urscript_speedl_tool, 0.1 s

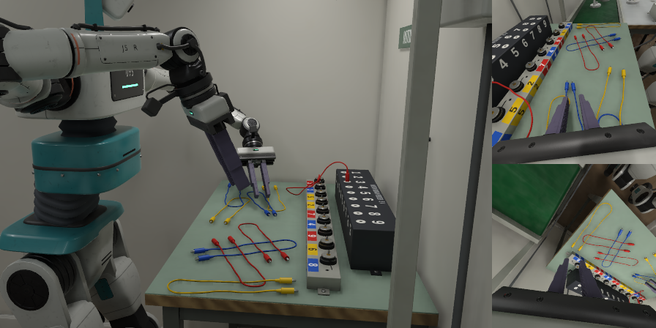R -13 220 825, 39 91 16, -37 0 93, 26. L 54 422 1410, 15 71 -69, -97 -1 -22, 26. Base. Camera 1251, 0 22 97, 100 -1 0

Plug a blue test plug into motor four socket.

speedl(in_tool([0.000, 0.000, 0.000, 0.00, 0.00, 0.00]), a=5) # right
rq_move(203) # right
speedl(in_tool([0.029, -0.001, 0.031, 0.01, -0.08, -0.01]), a=5) # left
rq_move(212) # left
set_base([0.000, 0.000, 0.00])
